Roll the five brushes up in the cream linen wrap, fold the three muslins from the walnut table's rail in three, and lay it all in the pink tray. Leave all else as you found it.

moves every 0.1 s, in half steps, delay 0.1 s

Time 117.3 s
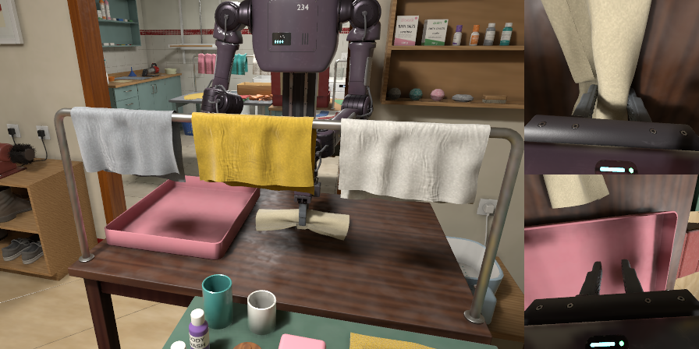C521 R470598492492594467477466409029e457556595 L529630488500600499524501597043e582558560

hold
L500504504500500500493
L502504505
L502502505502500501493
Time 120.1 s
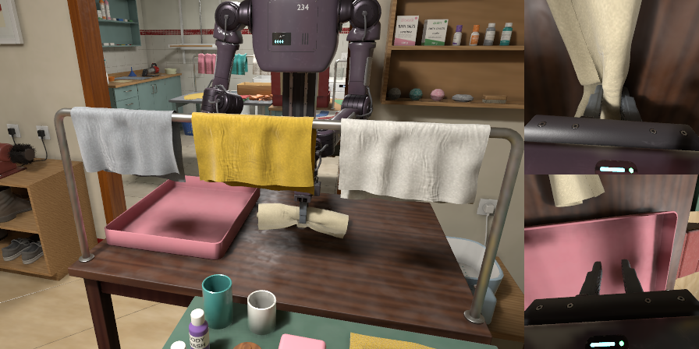C521 R470598492492594467477466409029e457556595 L530629488500600500524500597024e582558560

hold
hold
hold
hold
hold
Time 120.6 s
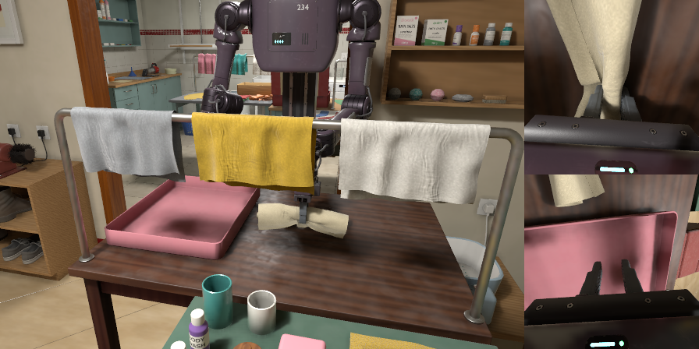C521 R470598492492594467477466409029e457556595 L530629488500600500524500597024e582558560

hold
hold
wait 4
L502498501
L502492501
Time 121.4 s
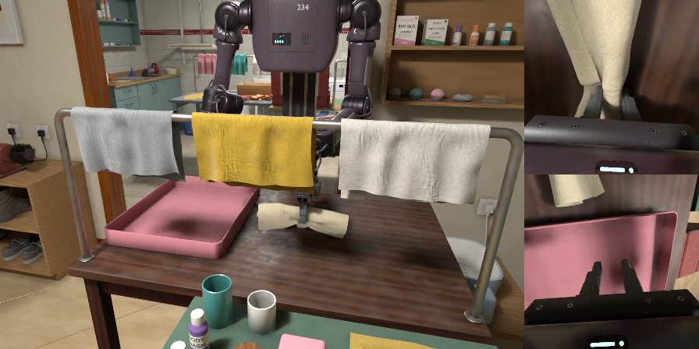C521 R470598492492594467477466409029e457556595 L530629488500600500524500597024e582558560

L501484498498500499500
L501478498496500500500
L501474498495500502500
L501474498495500502500
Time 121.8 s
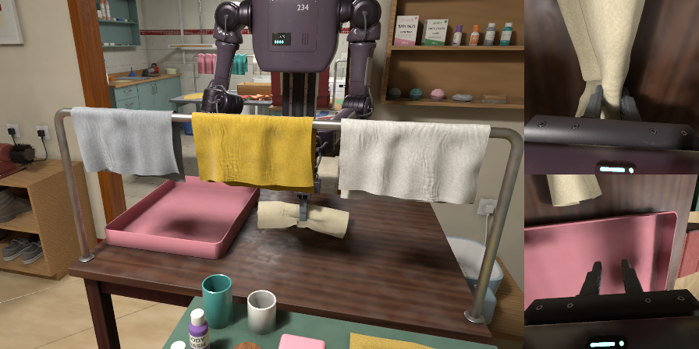C521 R470598492492594467477466409029e458556595 L530627488500600498524502597024e583558561

L500474496495500502500
L498476495493500502500
L498478493491500501500
L499480491491500501500
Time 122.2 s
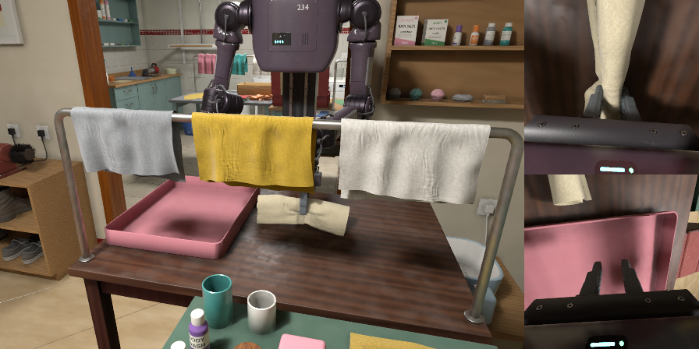C521 R470598492492594467477466409029e457556595 L529621487498600494524506597024e585558562

L498480493492500503500
L498480493490500503500
L499480491490500503500
L498482489490500503500
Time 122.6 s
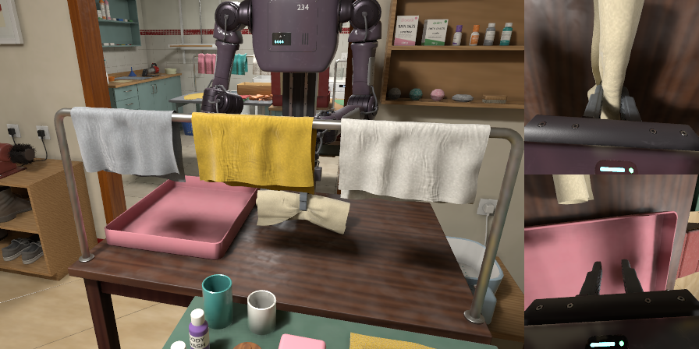C521 R470598492492594467477466409029e457556595 L529617485497599487524513596024e588558562

L496484488490500503500
L497484486490500503500
L496486481490500503500
L495488479490500503500
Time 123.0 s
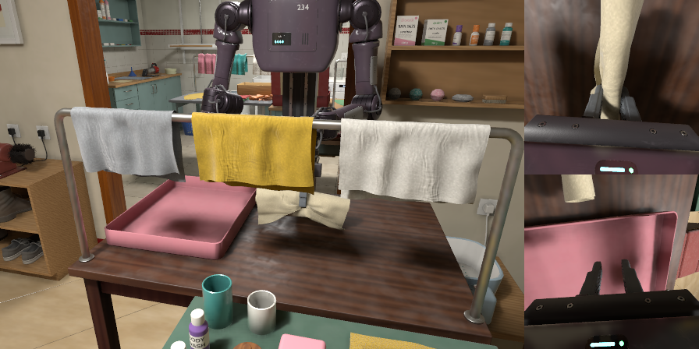C521 R470598492492594467477466409029e457556595 L528614482495598480524521595024e591557561

L495490479493500502500
L496490477493500502504
L495492479493500502500
L496494483493500502500
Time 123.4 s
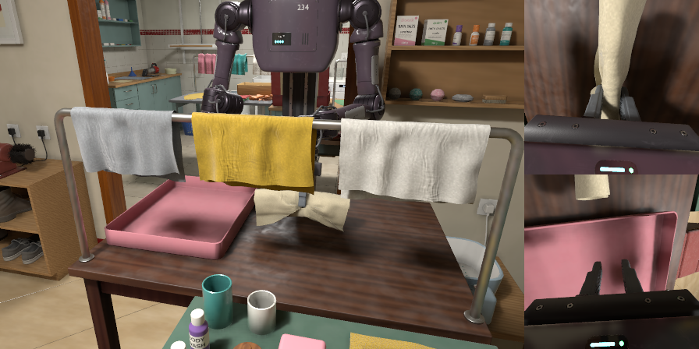C521 R470598492492594467477466409029e457556595 L527612476494596474523527593023e592557557

L498496489
L498494489495500502500
hold
L498496493
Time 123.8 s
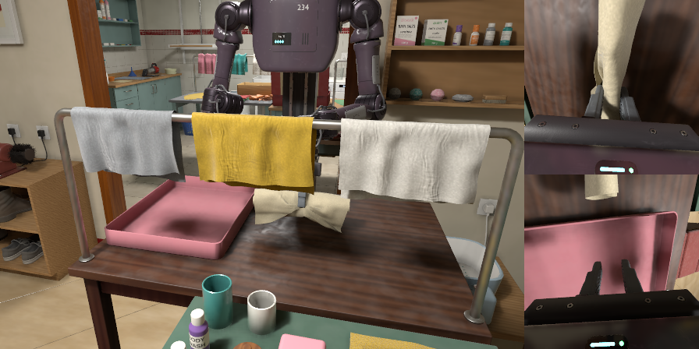C521 R470597492492594467477466409029e457556595 L526611474493595471523530592022e592557556

hold
hold
hold
hold
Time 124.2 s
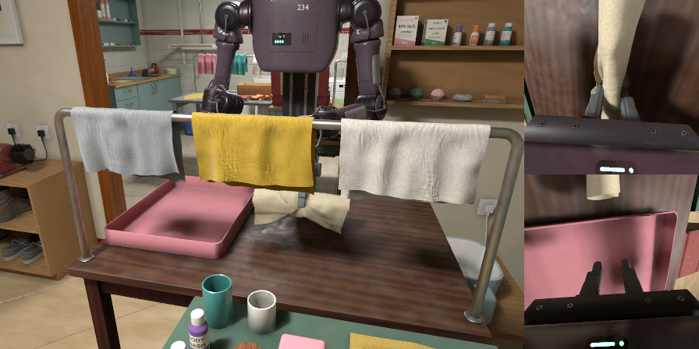C521 R470598492492594467477466409029e457556595 L526611473493595470523531592022e592557555

hold
hold
hold
hold
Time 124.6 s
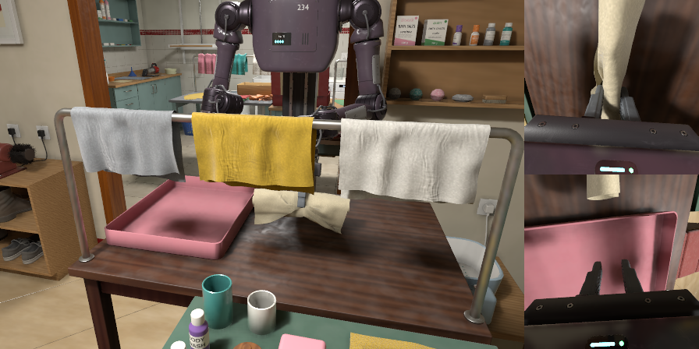C521 R470597492492594467477466409029e457556595 L526611473493595470523531592022e592557555

hold
hold
hold
hold
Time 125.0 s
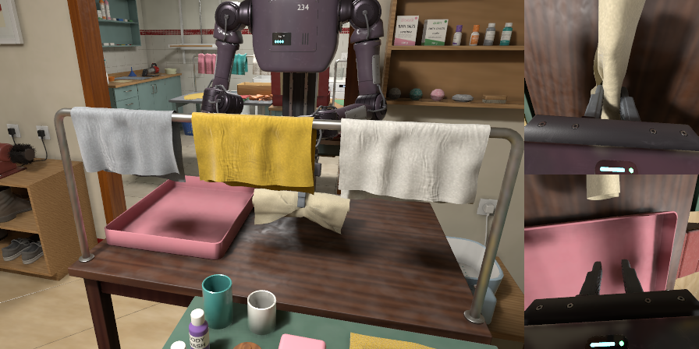C521 R470598492492594467477466409029e457556595 L526611473493595470523531592022e592557555

hold
hold
hold
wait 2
L498500493
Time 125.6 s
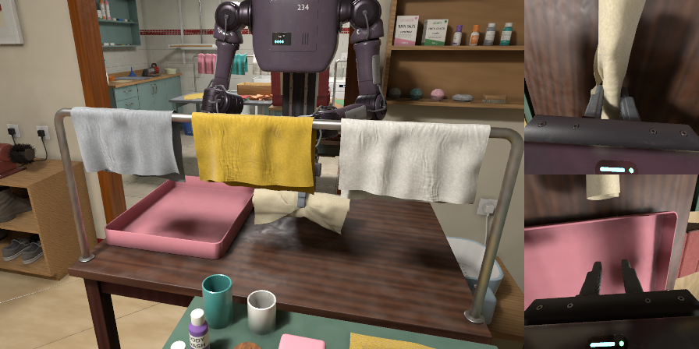C521 R470598492492594467477466409029e457556595 L526611473493595470523531592022e592557555

L497506486
L495510479497500501500
L495512474496500500500
L494512472495500502500
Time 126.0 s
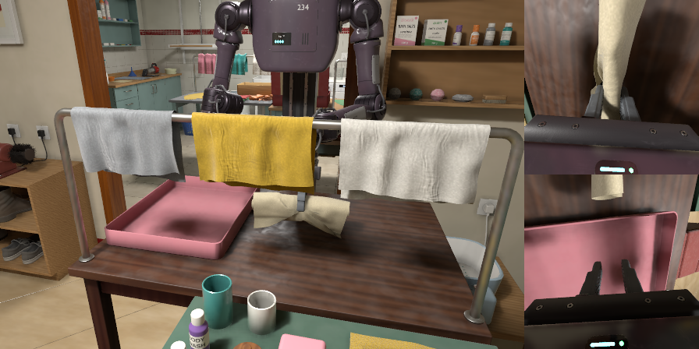C521 R470598492492594467477466409029e457556595 L525613471493595470524531592022e591556554

L493514467495500502500
L491514467495500502500
L492512465
L492514465495500502500
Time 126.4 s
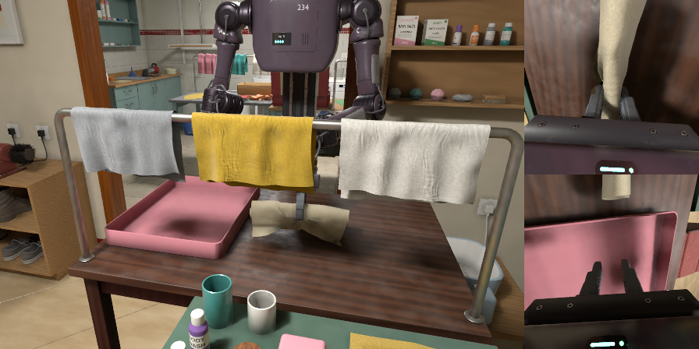C521 R470597492492594467477466409029e457556595 L524617465492594468523533591022e590556549

L490512464
L492512465
L492510465496498500500
L490510464
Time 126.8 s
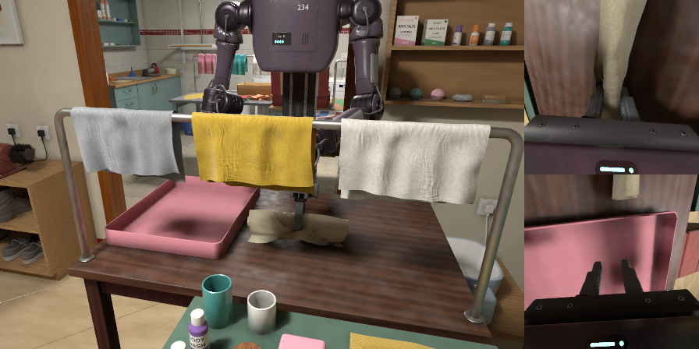C521 R470597492492594467477466409029e457556595 L522621458492594466523535591022e586555545

L490510464497500503500
L490508464
L491506462497500501500
L491504462
